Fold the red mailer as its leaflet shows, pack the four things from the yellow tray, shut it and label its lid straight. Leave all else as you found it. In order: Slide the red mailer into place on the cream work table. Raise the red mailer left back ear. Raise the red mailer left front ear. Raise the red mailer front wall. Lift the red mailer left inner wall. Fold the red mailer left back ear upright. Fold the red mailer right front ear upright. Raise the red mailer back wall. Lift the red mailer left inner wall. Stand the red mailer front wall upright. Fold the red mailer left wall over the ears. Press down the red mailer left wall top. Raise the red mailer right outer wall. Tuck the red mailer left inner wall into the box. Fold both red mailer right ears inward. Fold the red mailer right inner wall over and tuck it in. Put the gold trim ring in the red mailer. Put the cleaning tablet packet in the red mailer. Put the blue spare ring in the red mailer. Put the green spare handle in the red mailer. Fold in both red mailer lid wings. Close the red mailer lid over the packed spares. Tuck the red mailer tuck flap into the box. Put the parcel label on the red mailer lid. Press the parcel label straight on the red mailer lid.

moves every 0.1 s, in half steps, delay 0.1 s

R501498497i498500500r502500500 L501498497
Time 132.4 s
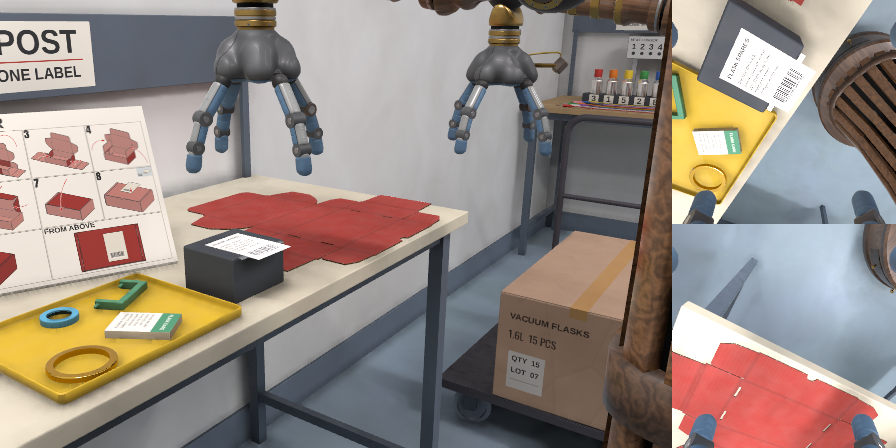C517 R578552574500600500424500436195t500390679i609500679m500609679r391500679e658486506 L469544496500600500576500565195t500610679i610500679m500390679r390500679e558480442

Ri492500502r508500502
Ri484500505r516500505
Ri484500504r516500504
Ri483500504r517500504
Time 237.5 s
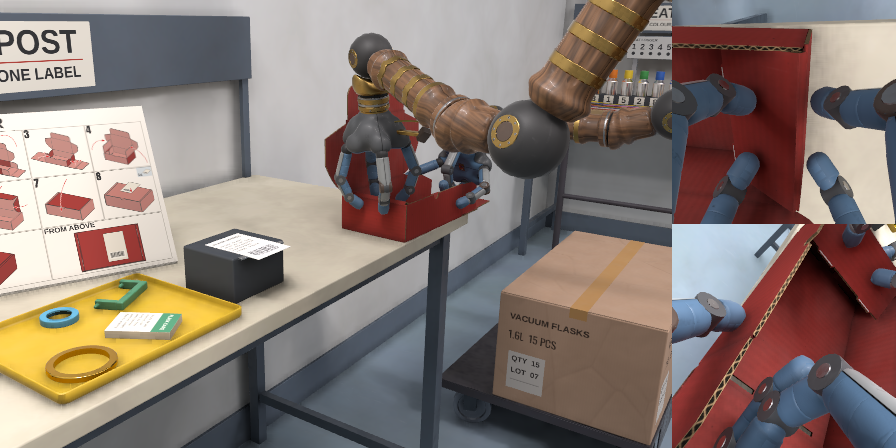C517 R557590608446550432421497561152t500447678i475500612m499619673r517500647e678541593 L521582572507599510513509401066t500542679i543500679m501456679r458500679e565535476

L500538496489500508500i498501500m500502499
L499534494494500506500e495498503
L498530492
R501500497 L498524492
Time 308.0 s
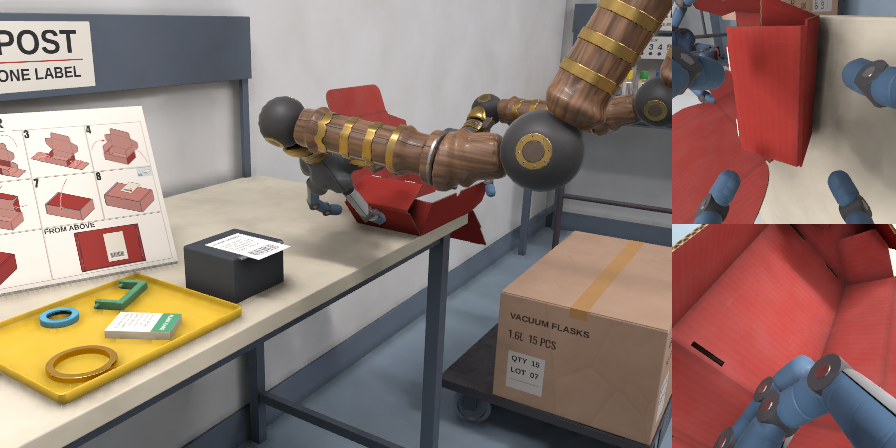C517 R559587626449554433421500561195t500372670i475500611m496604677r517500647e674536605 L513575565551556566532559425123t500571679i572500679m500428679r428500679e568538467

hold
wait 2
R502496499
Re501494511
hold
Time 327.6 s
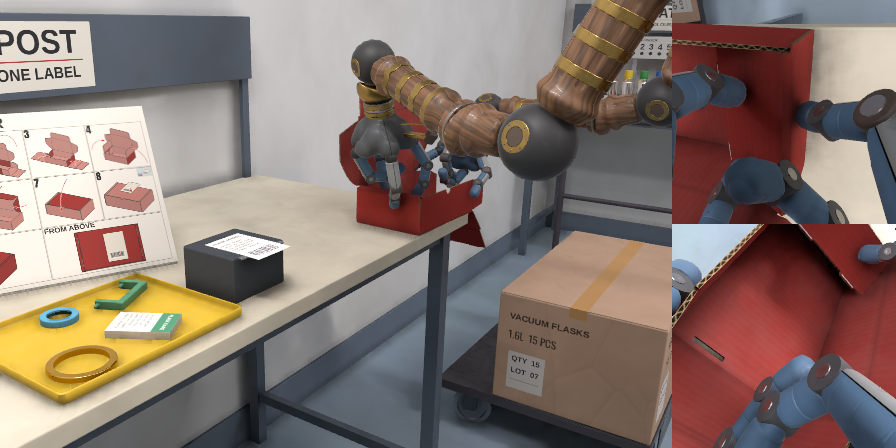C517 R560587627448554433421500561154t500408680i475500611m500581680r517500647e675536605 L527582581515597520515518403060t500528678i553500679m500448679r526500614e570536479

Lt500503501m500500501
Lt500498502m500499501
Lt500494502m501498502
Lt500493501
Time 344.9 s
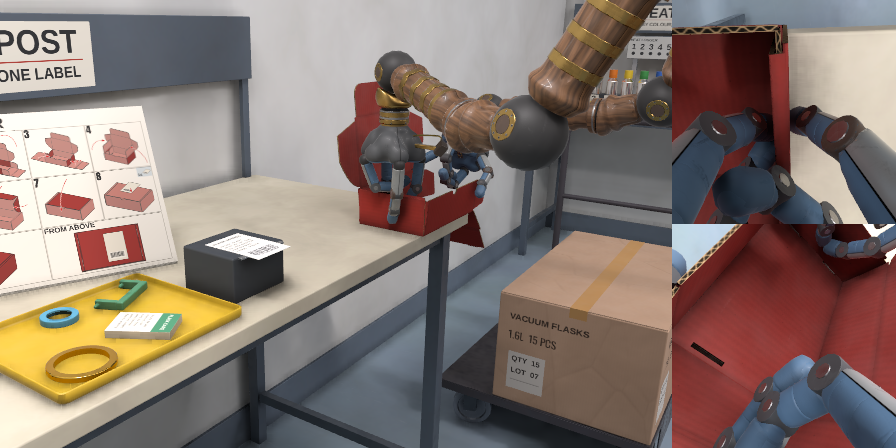C517 R560587626448553433421500561171t500396678i475500611m500586679r517500647e675536605 L527590580499600500513500401010t500515684i513496679m501485680r528498607e568534485

Rt500495500m500488501
Rm501489500 Lt500513503i507500501m500495500r496505511
Rt500501500m501492499 Li507503501m499493501r496505513
Lt500513503i507504501m498493501r496505513
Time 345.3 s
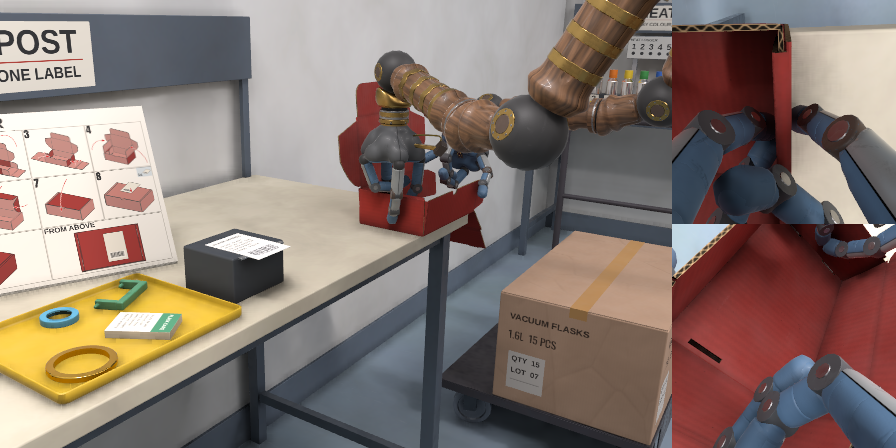C517 R560587626448553434421499562173t500389678i475500611m500582679r517500647e675536605 L527590581499600500513500401016t500520685i515496679m502484679r528499607e568534485

Lt500513502i505502500m499496500r496505513
Lt500513502i501499500m500501500r496503513
Rt500509501m499504500 Lt500509500i499498499r495501512
Rt500512502m498507500 Lt500500499m500503500r495498512
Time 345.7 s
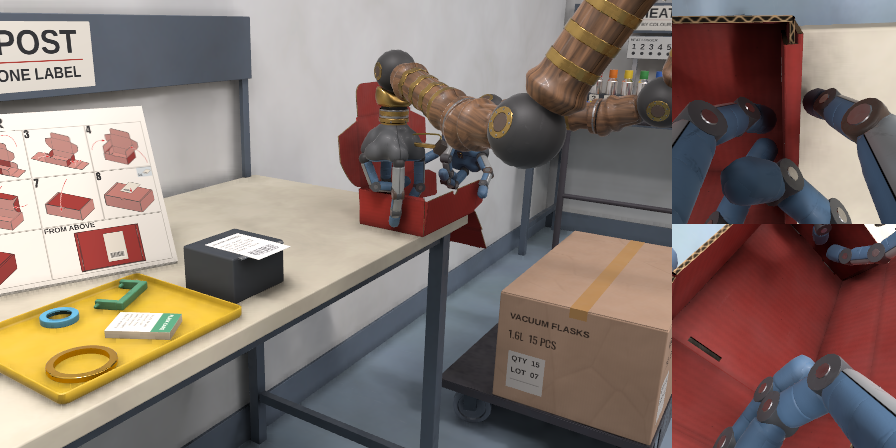C517 R560587626448553433421500561171t500391677i475500611m501582679r517500647e675536605 L527590581499600500514500401038t500537688i521498680m500479680r528502610e568534486

Rt500513501m497509500 Lt500496498r495496510
Rt500507501m497506500 Li499500500r495495510
Rt500499500m498500500 Lr495495509
Rt500494500m500494500
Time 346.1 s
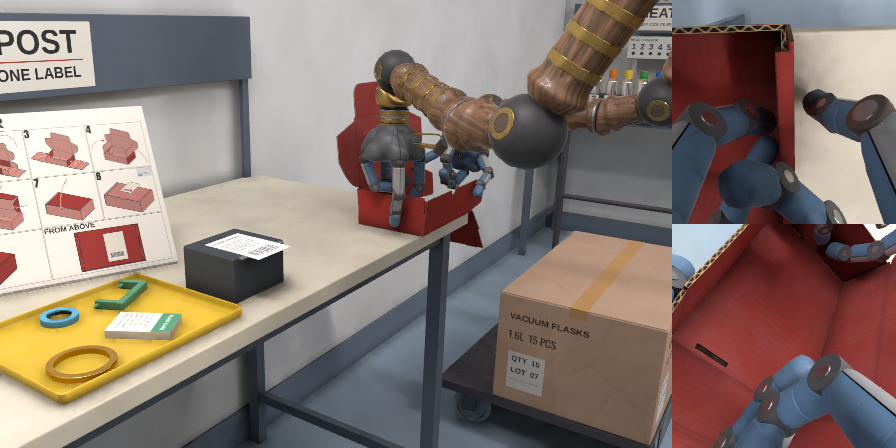C517 R560587626448553433421499561168t500403679i475500611m498591679r517500647e675536605 L527590581500600500514500401033t500535686i520497679m501482680r528499610e568534485

Rt500494500m501494500 Lr495498510
Rt500495500m503491500 Lr495501511
Rt500499500m505488500 Lr495505512
Rt500501500m506487500 Lr495505513
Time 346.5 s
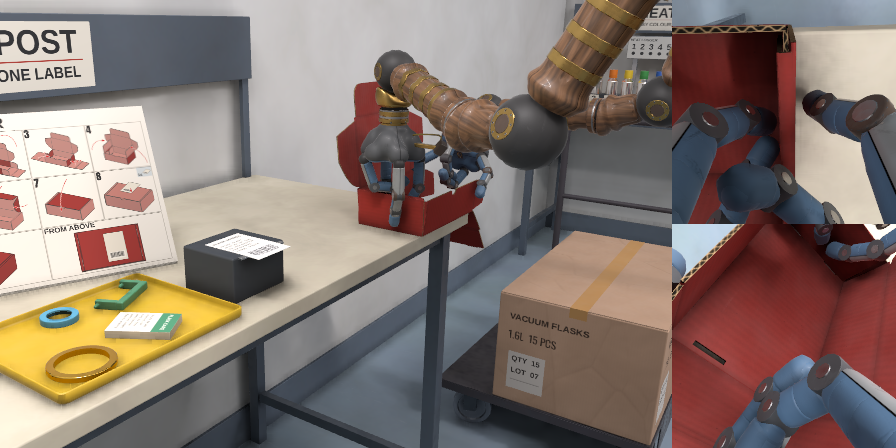C517 R560587626448553433421500561171t500396679i475500611m499586678r517500647e674536605 L527590581499600500514500401033t500534686i519497679m500482680r527498610e568534485

Rm505488501 Lr495505513
Rt500500499m502490502 Lr495505513
Rt500499499m498492502 Lr495504512
Rt500499500m494495502 Lr495501512
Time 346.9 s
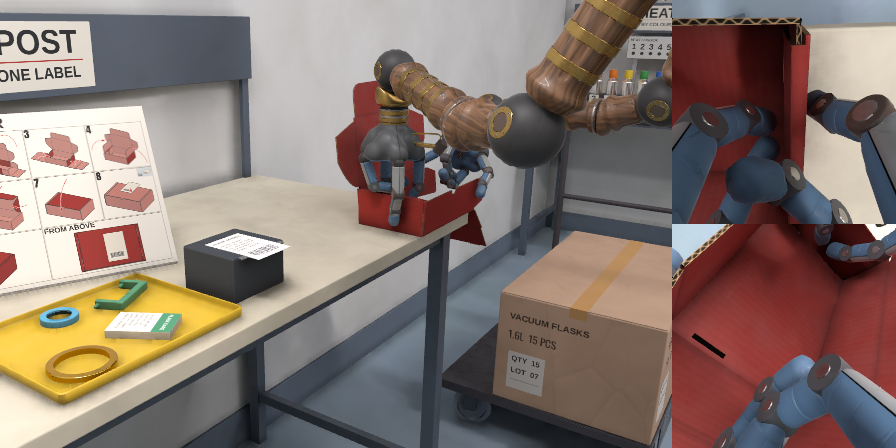C517 R560587626448553433421500562167t500394678i475500611m504581679r517500647e675536605 L527590581499600500514500401033t500534686i519497679m500482680r526502613e568534486

Rm490499501 Lr496498512
R509498509t500501502m489502499 Lr496495511
R522496529 Lr496495511
R535494547502500499500t500505501m507504498 Lr495494510
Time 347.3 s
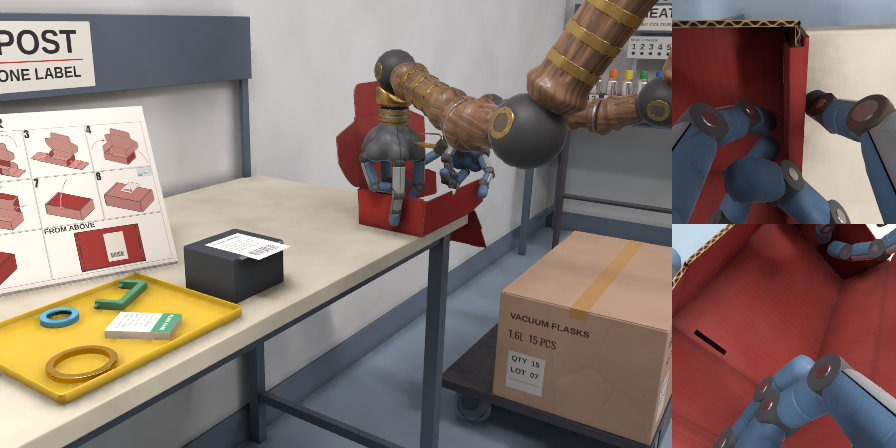C517 R561587628448553433421499561170t500393678i475500611m494583680r517500647e675536605 L527590581499600500514500401033t500534686i519497679m500482680r527500613e568534486

R541492555505500497500t500506500m511504499
R538492550513500491500t500504500m507502500 L501510497r495498510
R526492531517498489500 L503508496r495501510
R511494508m498499500 Lr495505510
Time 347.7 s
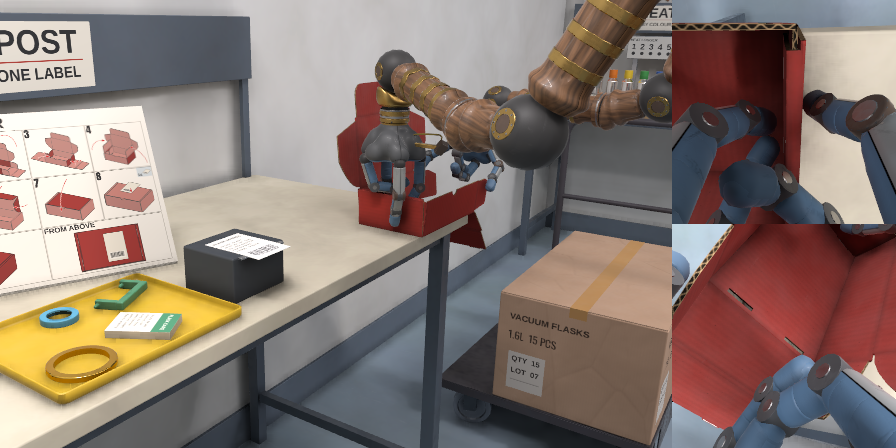C517 R569586639450560437421499561167t500399679i475500611m502586679r517500647e677534609 L528590581499600500514500401033t500534686i519497679m500482680r526497613e568534485

R503498496503500496500 L500508496
R500498496502500499500 Lr496505508
Lr498505506
Lr499503504
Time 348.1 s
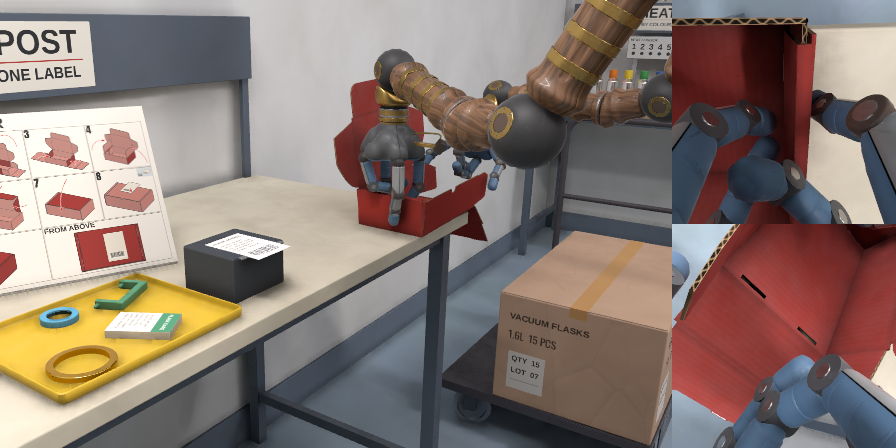C517 R570586640452562439421498561166t500399679i475500611m500585679r517500647e678534609 L527589581499600500514500401033t500534686i519497679m500482680r525501615e568534486

L501498497500500500500r500501503
Lr501498502
Lr501495499
Lr501495496
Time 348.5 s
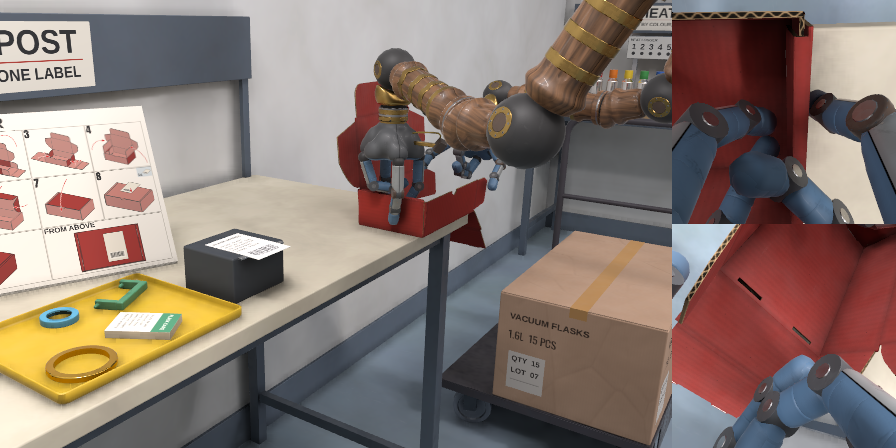C517 R570586640452562439421498561166t500399679i475500611m500585679r517500647e678534609 L527589581499600500514500401033t500534686i519497679m500482680r526502616e567534486

Lr501496494
R502496499502500499500 Lt500496499i500501500r500499497
R507494505507500496500 L503502496t500492496m500499499r499502500
R512492509515500490500 L503500494502500499500t500491495i500502500
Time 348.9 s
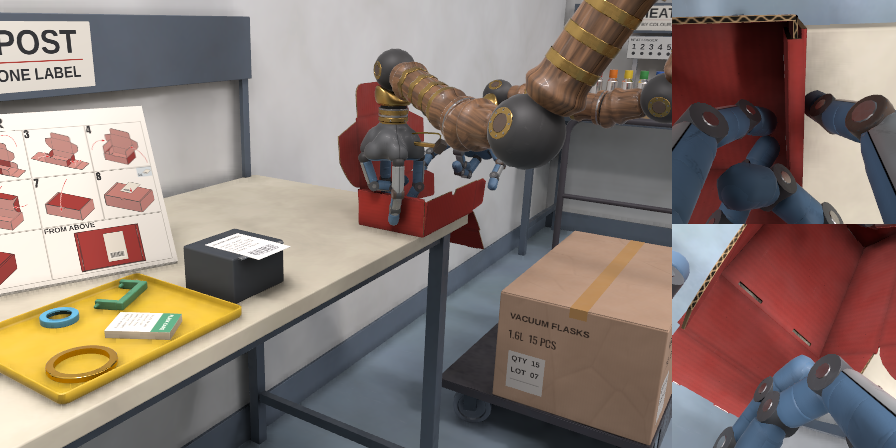C517 R570586640452563439421498561166t500399679i475500611m500585679r517500647e678534609 L527589581499600500514500401031t500532685i519498679m500482680r527497611e568534486

R514490508524500485500 L503494494t500493495r499502502
R513488507529500482500 L503482496t500492494r500502502
R511488503531500481500 L501468497t500495496
R509488504531500481500 L499456498t500499499r500500501
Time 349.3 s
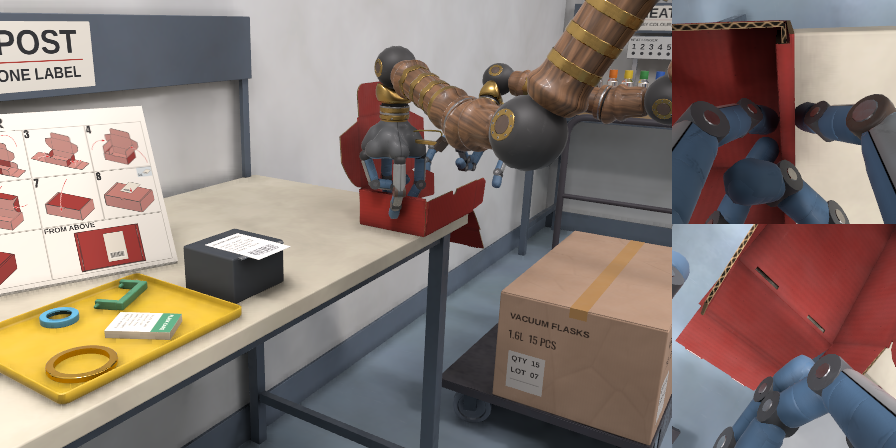C517 R573584643460578452421496561166t500399679i475500611m500585679r517500647e680535608 L528587580500600500514500401021t500522678i519499679m501481679r526500613e568534485

R509490504531500481500 L499448498t500502502r500499500
R508490502527500483500 L502444499
R504494500515500490500 L507444505
R501496497 L517450514
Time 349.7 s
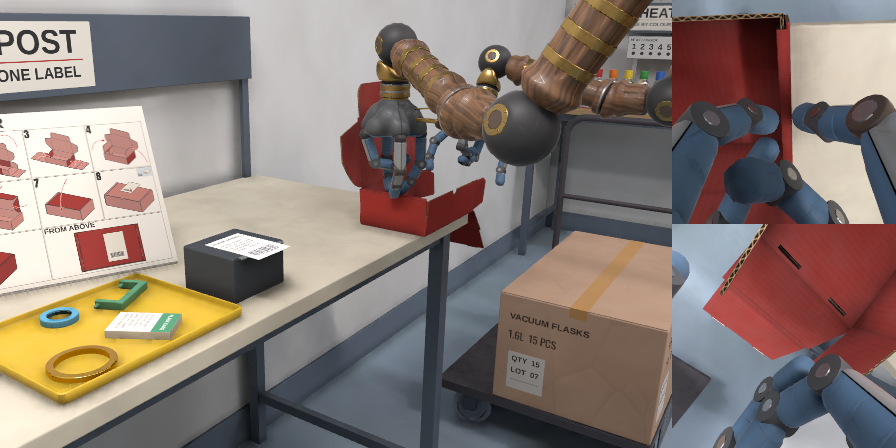C517 R576583645471591470420494560166t500399679i475500611m500585679r517500647e680536606 L528576581500600501514501401023t500523680i519500679m501481679r526500614e566533486

R501498497 L529468528t500499499
L537484539
L542488543
L536490537500498500500
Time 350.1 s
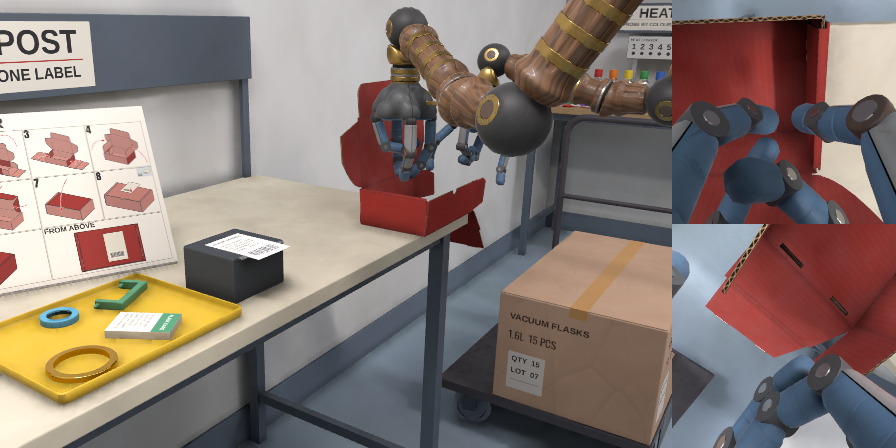C517 R576583645472591470420495560166t500399679i475500611m500585679r517500647e680536607 L534570588500600500514500401022t500522679i519500679m500481679r526500614e564530491

L521494518
R500498496502500499500 L505498502502500499500
hold
hold
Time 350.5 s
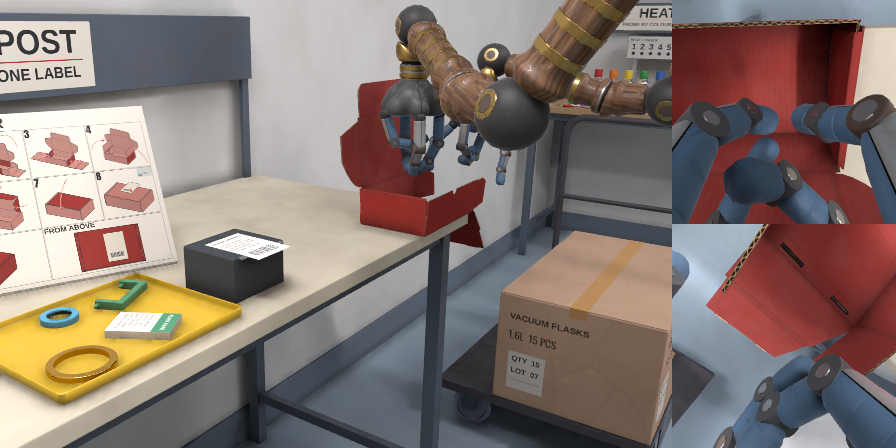C517 R576583645472591470420495560166t500399679i475500611m500585679r517500647e680536607 L538569592500600500515500401022t500522679i519500679m501481679r526500614e565529495

L501498497
hold
R503498501
hold
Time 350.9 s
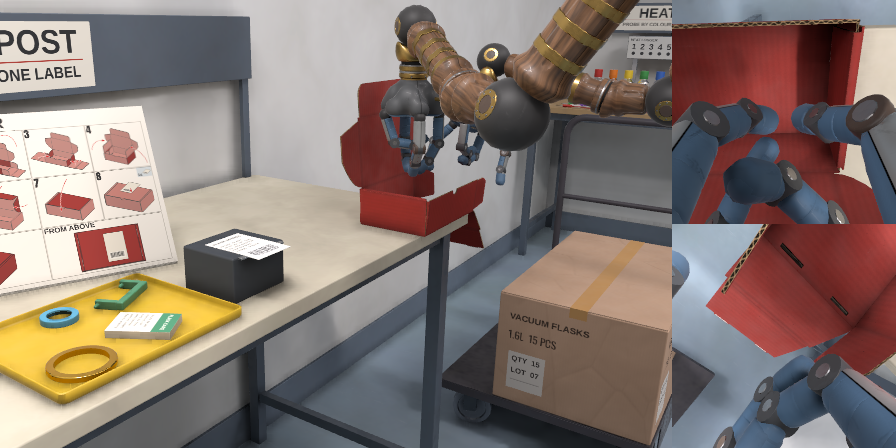C517 R576583645472591470420495560166t500399679i475500611m500585679r517500647e680536606 L538569592500600500515500401022t500522679i519500679m501481679r526500614e565529495

hold
hold
R497498490t500526501i519500535m500486500r476500518 L505516504t500504500i507500500m499494500r475500547
R494500485t500524500i570500564m500492500r424500533 L509532513t500509500i512500499m499488500r447500563
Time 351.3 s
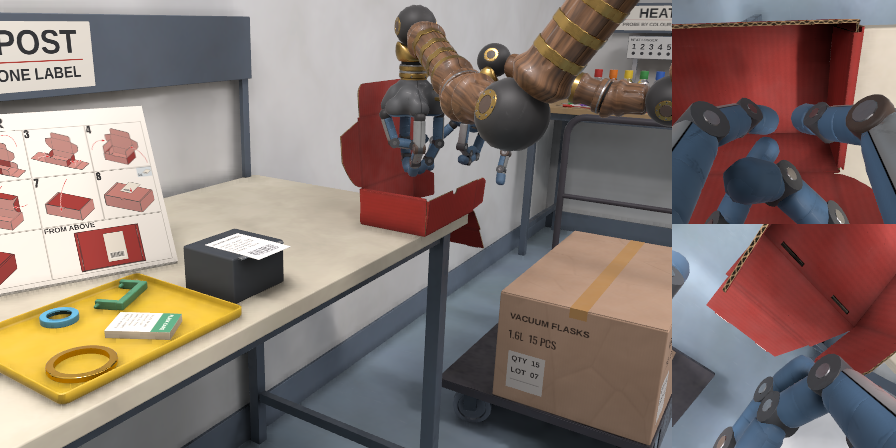C517 R576583645472591470420495560165t500400679i475500612m500584679r516500647e680536607 L538569592500600501515501401022t500522679i519500679m500481679r526500615e565529495

R492502486502500499500t500513499i597500561m500499500r405500529e497496506 L508542511t500514500i517500500m500483500r443500554
R493502488504500498500t500494499i587500536m500511500r423500514 L505542504t500516500i518501500m500481500r457500524
R493502488t500486500i561500510m500516500r450500501 L502544499t500517500i519500500m500481500r467500508
R493502488502500499500t500485500i540500500m500518500r470500498 L503544496t500514500i515500500m500485500r477500503
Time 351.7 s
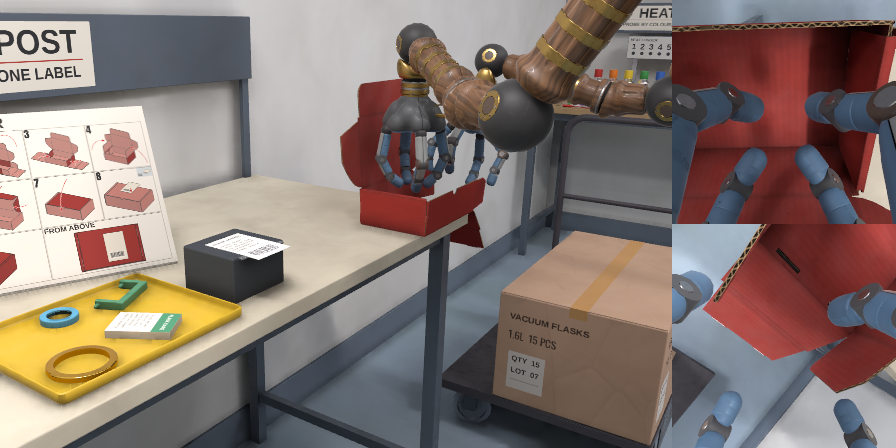C517 R574584643473592472420495560148t500416679i567500680m500583679r424500680e680536606 L539579595500600500515500401057t500539679i537500679m500462678r469500677e566530496

R493502488502500499500t500486500i526500499m500515500r481500499 L503544496
R495502487502500499500t500490500i515500498 L501542497
R495502487504500498500 L499538498
R493500488 L501534497
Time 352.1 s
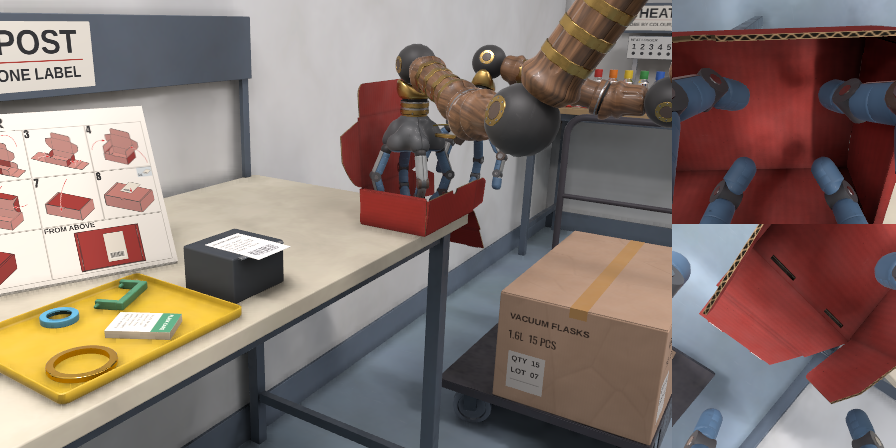C517 R573584641474593473420495560182t500399679i599500679m500600679r400500679e679536605 L539589595500600500515500401079t500550679i549500679m500451679r451499679e568531495

R493500488502500499500t500501500 L501530497
R493502488502500499500 L501526497
R493502488504500498500 L501524497e496498500
R495502487 L503522496e494498501
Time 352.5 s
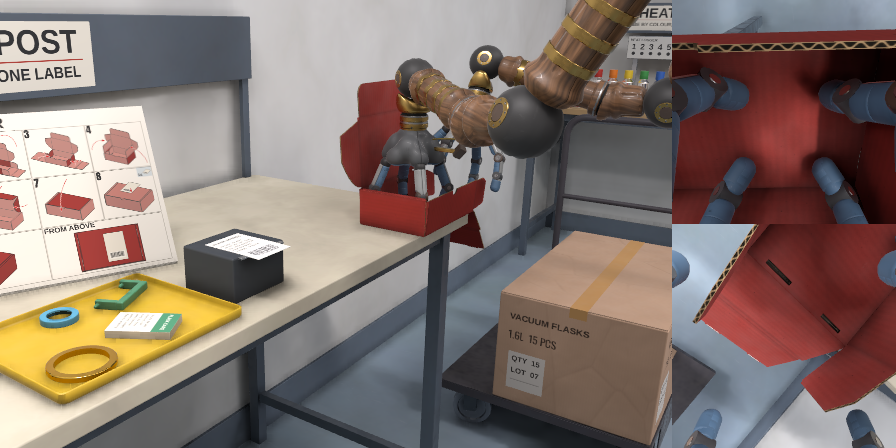C517 R571585639475593474420495560182t500399679i601500679m500601679r400500679e678536605 L539595595500600500515500401080t500550679i550500679m500450679r450500679e570532495

L501518497
R498500496
Lt500498500i497500500m500503500r503500500
Lt500493499i491500498m500509498r509500498
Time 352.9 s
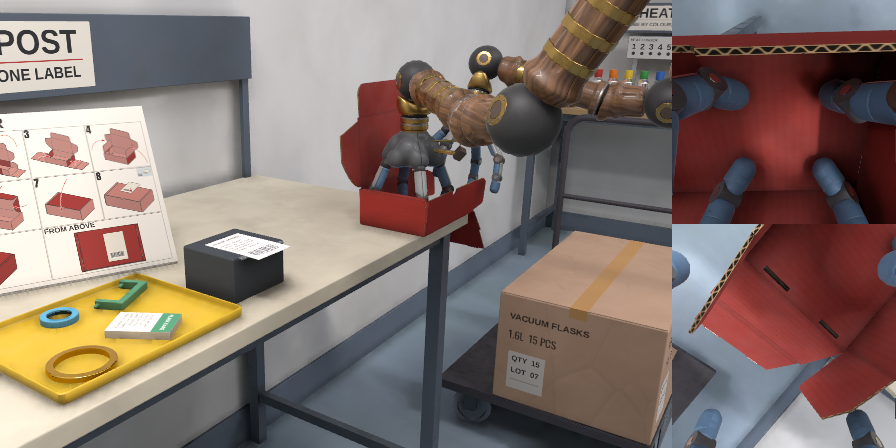C517 R570585637475594475420494560182t500399679i601500679m500601679r400500679e678537604 L539596595500600500515500401080t500550678i550500678m500451678r450500678e569531495

L502516495t500489497i485500496m500515496r516500496
Lt500488497i485500496m500515496r515500496
Lt500492498i494500498m500506498r506500498
R499498498 Lt500498500i503500501m500497501r497500501
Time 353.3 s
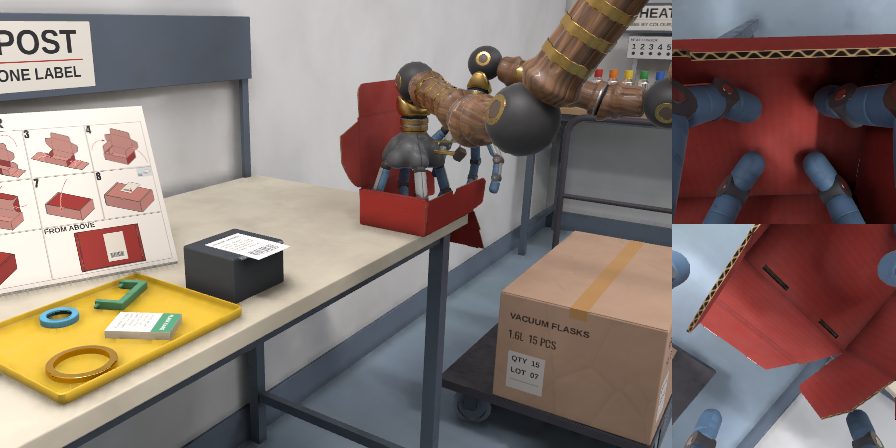C517 R570586637475594475420494560182t500399679i601500679m500601679r400500679e678537604 L540596594500600498515498401058t500543676i536500675m500465675r464500675e568531495

Lt500510504i514500504m500483505r486500504
Lt500513505i516500505m500480506r484500505
Lt500514505i516500505m500480506r484500505
Lt500514504i514500504m500483504r486500504
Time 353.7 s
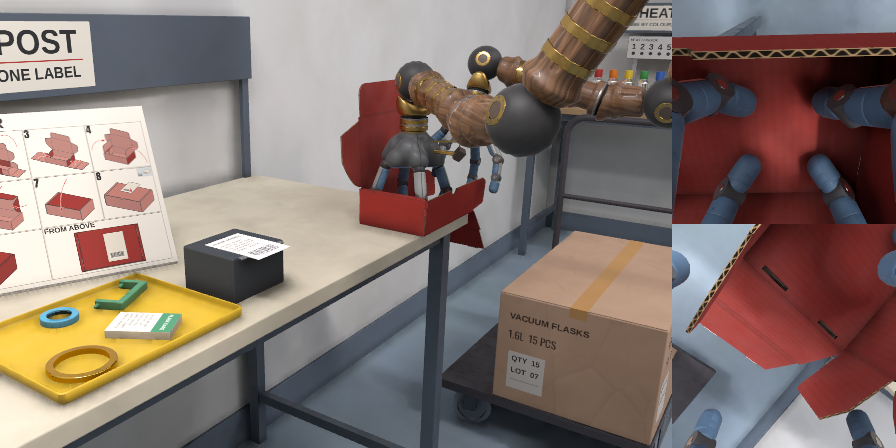C517 R570586637475594475420494560182t500399679i601500679m500601679r400500679e678537605 L539596595500600500514500401069t500544677i544500677m500456677r456500677e569531495

R499498503500498500500t500506500i494500500m500495500r504500500 Lt500512503i512500503m500485503r488500503
R499496510498496501500t500511500i488500500m500489500r510500500 Lt500511502
R497496511496496502500t500511500i488500500m500489500r511500500 Lt500510502i509499502r491500502
R496496502496498502500t500508499i488500500m500489499r511500499 Lt500509502m500493502
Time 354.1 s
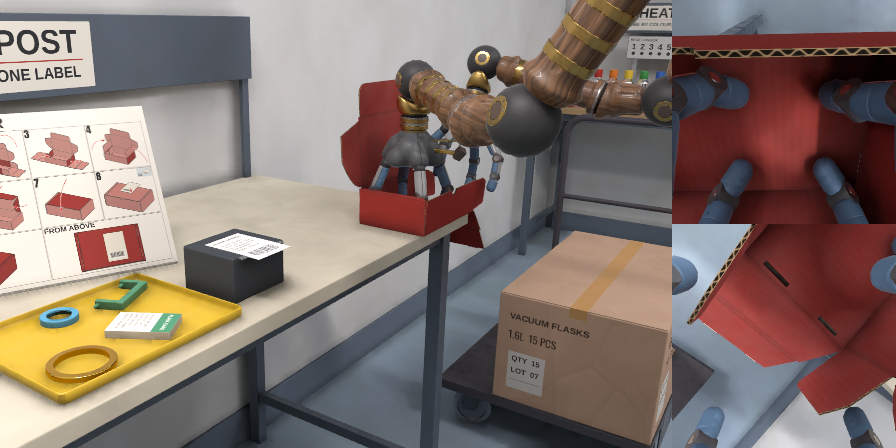C517 R570585639475593474419495558166t500407679i592500679m500593679r406500679e677536606 L539595595500600501515501401085t500551679i551501679m500446679r449500679e569531495

R498494496495500503500t500505500i487500500m500489500r511500500 Lm500495502
R499494494494500506500t500504500i487500500m500488500r511500500 Lt500506502m501496502
R497496495494500506500t500506500i487500500m500487500r512500500 Li504498502m501498502r495500502
R497496495495500503500t500508500i488500500m500488500r512500500 Lt500505502m501500501r496500501
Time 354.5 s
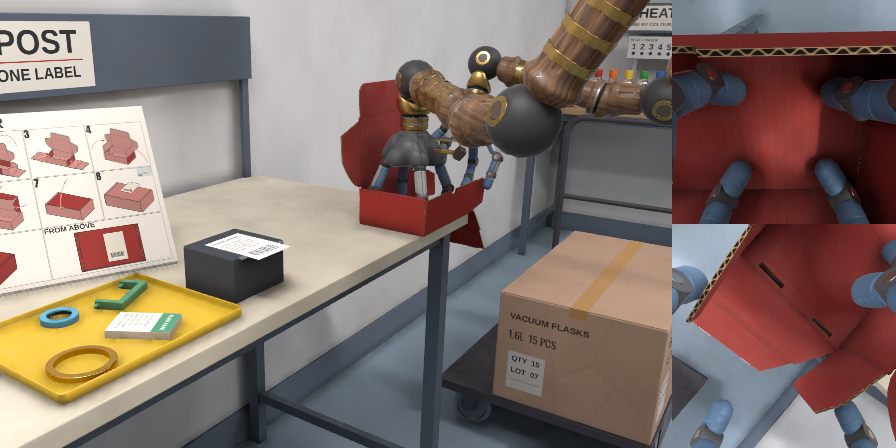C517 R570584639472591470419494558146t500414679i577500679m500580679r420500679e677535607 L539595595500600501515501401089t500552679i554501679m500444680r447500679e569531495

R497498495495500503500t500496500i488500500m500488500r512500500 Li502498502m501501501r498500501
R496500493496500505500i488500500m500494500r512500500 Lt500504501i501498501m501502500
R495500491494498506500i488500500m500502500r512500500 Lm501504500r499500501
R497500490495498507500i488500500r512500500 Li500498500m501505499r500499500
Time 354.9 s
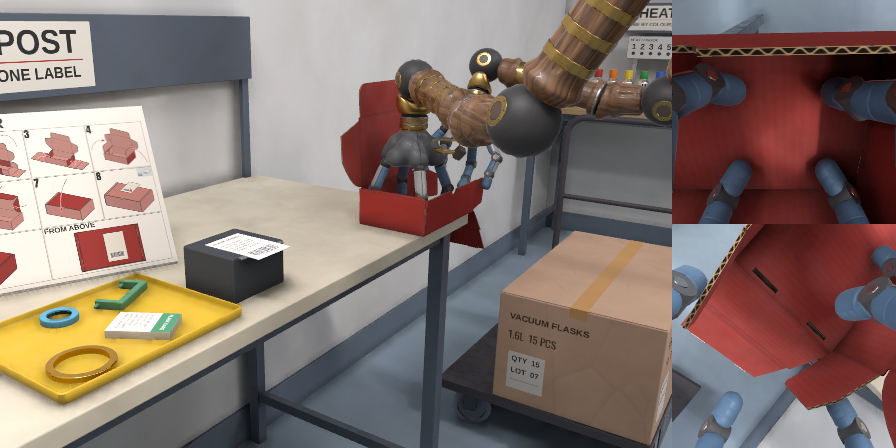C517 R569584638470589466419494558138t500412679i563500679m500569679r434500679e677536606 L539595595500600501515501401088t500552680i553501680m500444680r447500680e569531495

R497502490495500507500i488500500r512500500 Lt500503501i499498500m501506499
R494502489492500507500i488500500r512500500 Lt500502501m501507499r501499500
R492500489492500507500i488500500r512500500 Li498498500m501506499r502500500
R493500490494500506500i488500500r512500500 Li497498500
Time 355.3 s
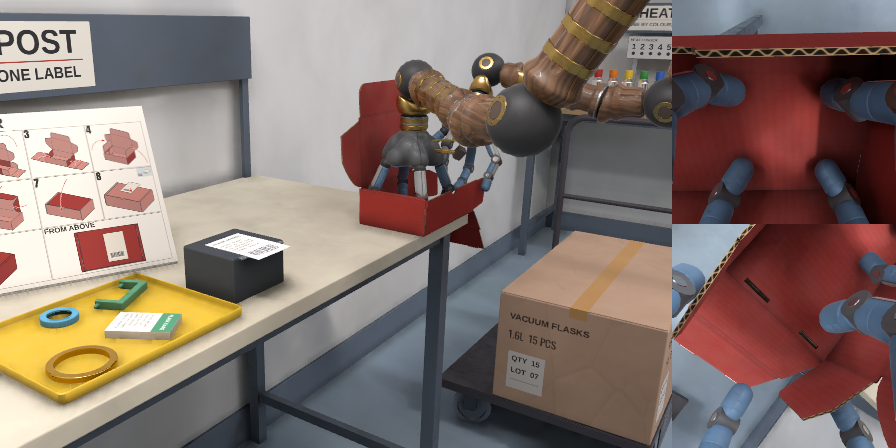C517 R568585636465586462419493558143t500411679i549500679m499574679r449500679e678536605 L539595595500600500515500401083t500551680i553500679m500449679r447500679e569531495

R495500491495498503500i494500500r512500500 Lt500502500i496498500r503500500
R499500494496498502500i495500500r506500500 Lm499500500r504500500
Ri496500500r505500500 Lt500502500i495499500m499499500r505501500
Rt500518500i486500495m501484499r513500495 Li494499500m499498500r506501500
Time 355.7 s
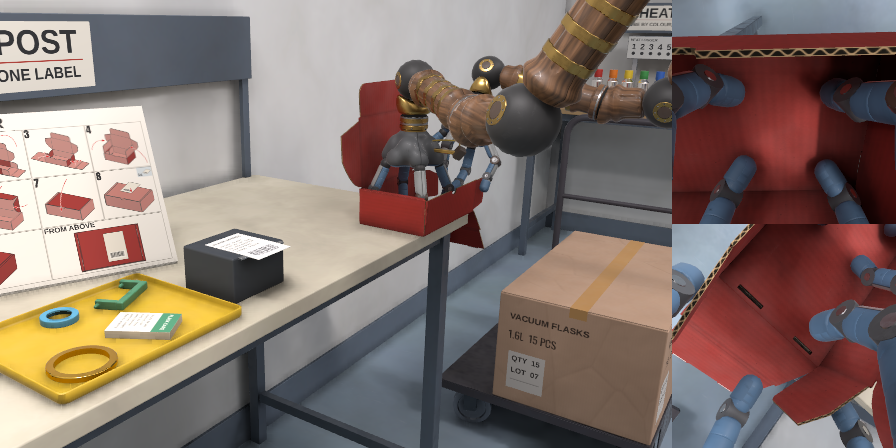C517 R567585635463583459419493558144t500411679i540500679m499574679r460500679e677537605 L539595595500600500514500401080t500551679i553500679m500452679r446500679e568531495

Rt500530498i473500487m501468495r526500487 Lt500501500
R498500496t500537496i466500480m501456489r534500480 Li493499500r507500500
R499500498502500499500t500526496i477500486m501465490r523500486 Li492499500r508501500
R499500498t500527493i478500491m501471490r522500491 Lt500501500
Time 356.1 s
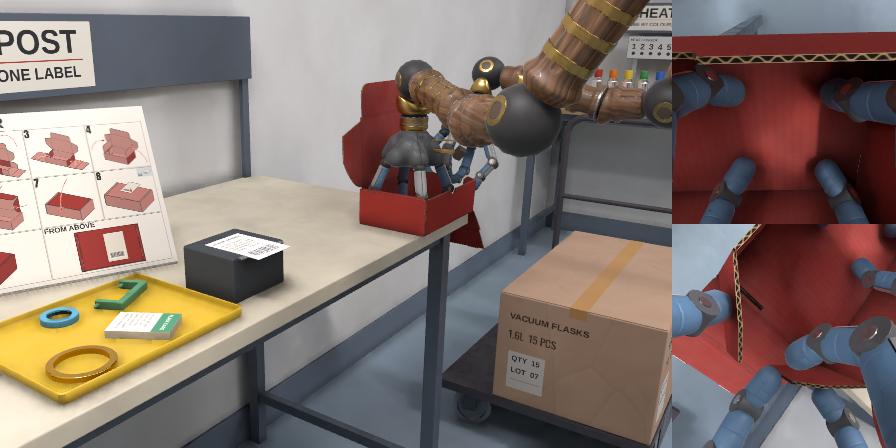C517 R567585635464583459419493558081t500441677i510500664m499542673r489500664e677537604 L539595595500600500514500401081t500551679i553500679m500450679r447500679e568531495

Rt500520495i485500498m501482495r515500498 Lt500499500i491499499r509501499
Rt500512498i487500500m501492500r513500500 Lt500499500i491499499r508500499
Rt500505500i499500499m501498502r501500499 Li490499499
Rt500505500i503500496m501497501r499500496 Lt500499500
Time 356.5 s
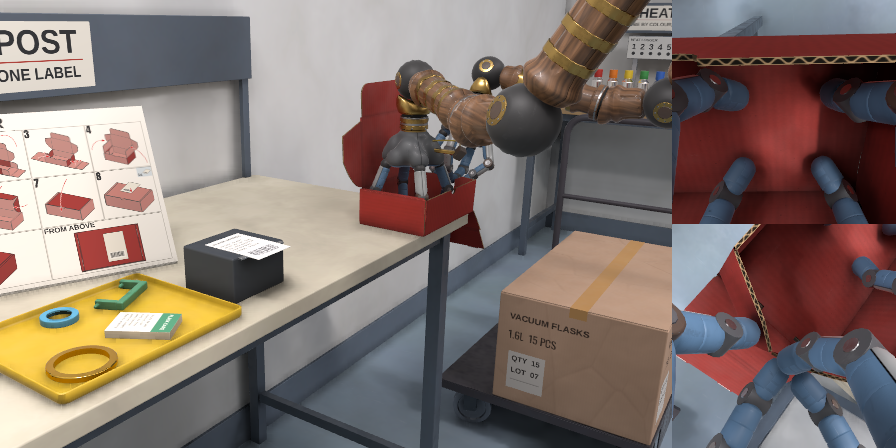C517 R567585635464584459419493558040t500462673i507500671m499522668r492500671e677537604 L540595595500600500515500401081t500551679i548499679m500450679r453500679e569531495

Rt500506499i501500494m501494499r500500494 Li496500500r502500500
Rt500506499i500500497 Lt500499500i499501500r500501500
Rt500503499i501500500r499500499 Li501501500m500501501r499500500
Rt500501500i502500501m500499500r498500501 Lt500498500i502501500r498500500
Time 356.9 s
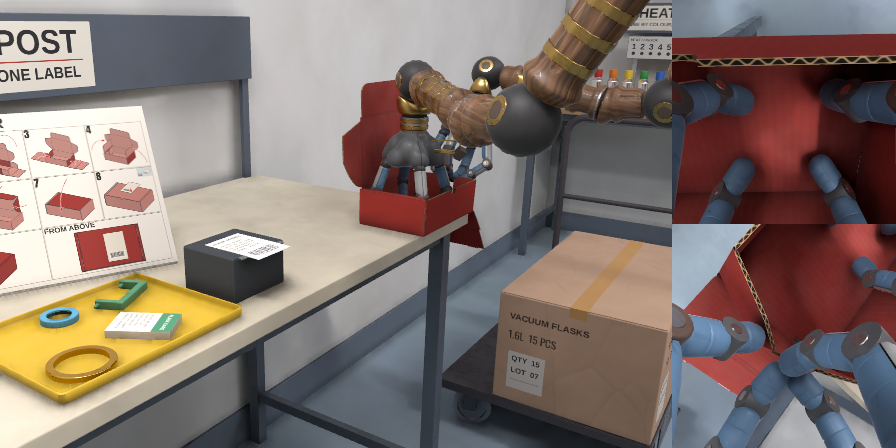C517 R567585635464584459419493558031t500467672i509500666m500518668r491500666e677537604 L540596595500600500515500401081t500551679i544499678m500450678r455500678e569531495

Rt500498501i503500503m500502502r497500503 Li503501501r497500501
Ri504500503m500504502r496500503 Li504501501r497500501
R498500492497500504500t500497501i504500502m501504502 Li505501501r496500501
R493502488493500508500t500497501i504500501m501505502r496500501 Li506501501
R491502484489498513500t500497501i503500501r497500501 Lt500497500r495500501
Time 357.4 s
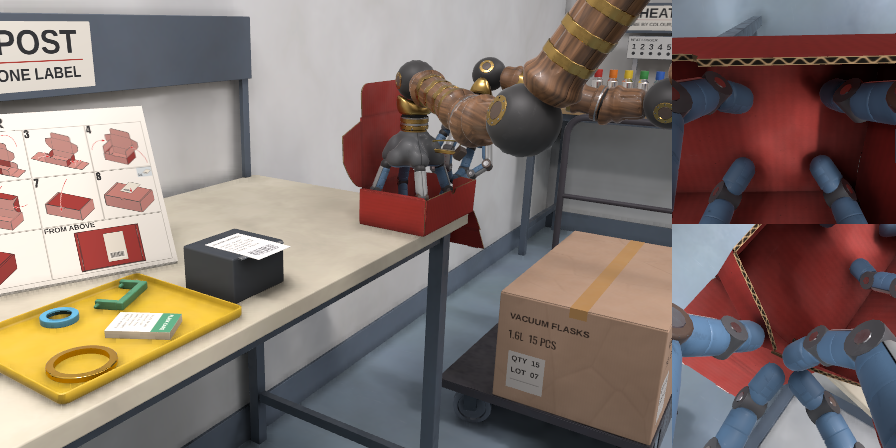C517 R566585634462582458419492558035t500465673i513500669m499520669r487500669e677537604 L540595595500600500515500401081t500551679i546500678m500450678r453500678e569531495

R489500483487498514500t500501500i499500499m501500500r501500499 Li506500501r495500501
R488502482487498514500t500505498i493500496m501493497r507500496 Lr495500501
R488502477487498514500t500508497i490500494m501490495r510500494 Lt500497500i505500501r495500501
R488500477489500513500t500505498i493500496m501492496r507500496 Li505500501
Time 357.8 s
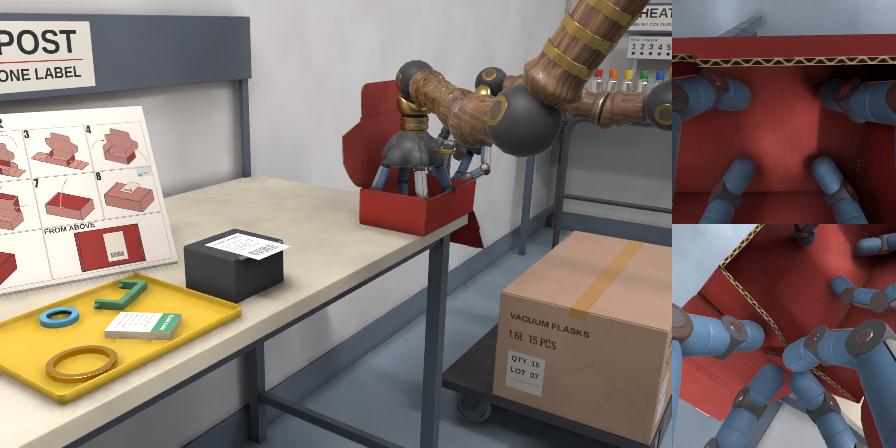C517 R564585631455574450419489557032t500467672i511500667m499519669r489500667e677538602 L540595595500600500515500401081t500551679i549500679m500450679r451500679e569531495

R487498480490500510500t500501500i499500500m501499500r501500500 Lm499502501r495500501
R486498478489498508500t500495502i505500503m501505503r495501503e498496508 Lt500497500
R486500478489498504500t500492503i509501505m501509505r491501505 Lt500496500
R485502481491500500500t500491504i511500506m501511506r489501506
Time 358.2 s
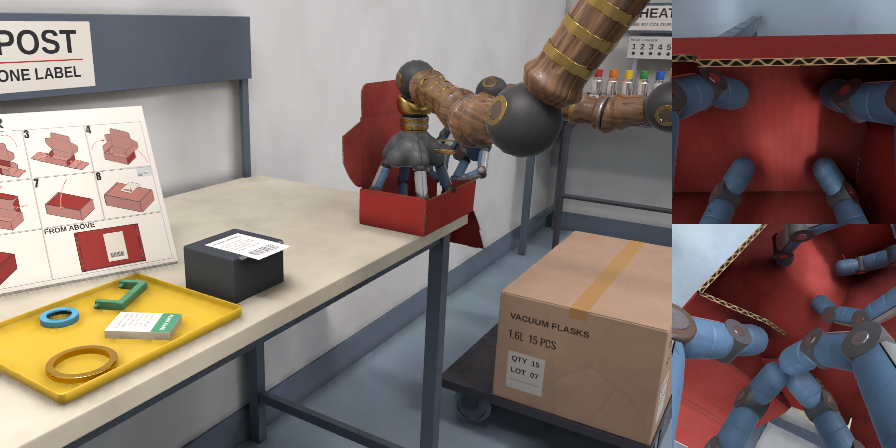C517 R561585626451566443419488557029t500469672i511500667m500517668r489500667e677538601 L540595595500600500515500401081t500550679i551500679m500450679r449500679e569531495

R484500479494500497500m500509504
R483500477495500496500t500501500i498500499m500499500r502500499 Lt500496499
R486500478497500495500t500507497i490500494m500491495r510500494 Lr498501501
R488500482t500508496i488500492m500489493r512500492 Li502500501
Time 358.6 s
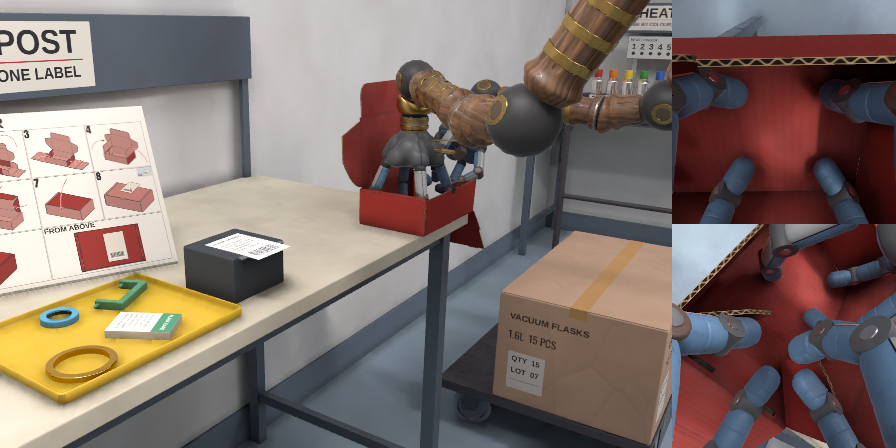C517 R558585622452564440419493558039t500464674i517500671m500523671r483500671e675537602 L540595595500600500515500401080t500549679i551500679m500450679r449500679e569531495

R490500482t500504498i493500496m500494496r507500496 Lr499500501
R492500486t500498501i501500501m500502501r499500501 L502518495i501499501
Rt500494503i506500504m500507504r495500504 Lt500499500r499499501
Rt500493503i508500505m500508505r493500505 Li500499501
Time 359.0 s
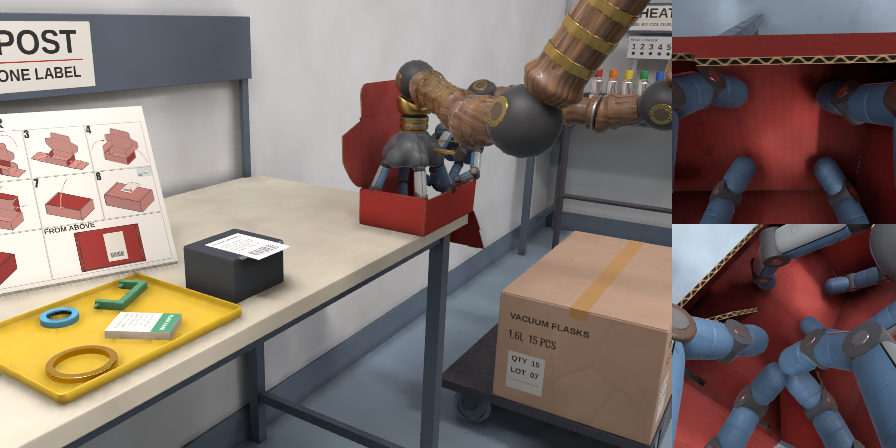C517 R556585620453564440418494557027t500469672i510500666m499516667r490500667e674537602 L539595595500600501514501401078t500548679i552501679m500451679r449501679e569532494

Rt500494502i507500504m501508504r493500504
R501500497 Lt500500501
Rt500499501i500501500m500502501r499500500 Lt500501500i499499501m498501500r500499501
Rt500502499i495500497m500497498r505500497
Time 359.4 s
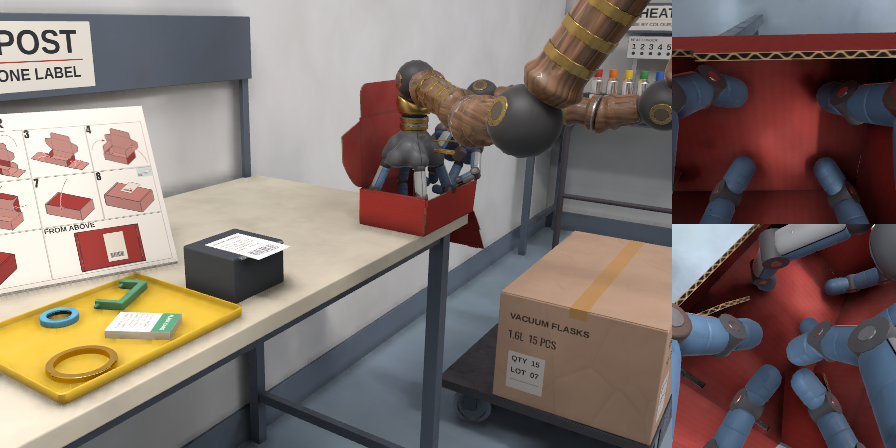C517 R556585619453565440418494558039t500464674i517500671m500523671r483500671e674537602 L539595595500600501514501401078t500548679i551501679m500450679r449501679e569532494

Rt500505498i491500495m500493496r509500495
Ri493500496r507500496 Li498498501r500498501
Rt500501499i497500498m500498499r503500498
Rt500498501i503500501m500503502r498500501 Lt500502501r501498501
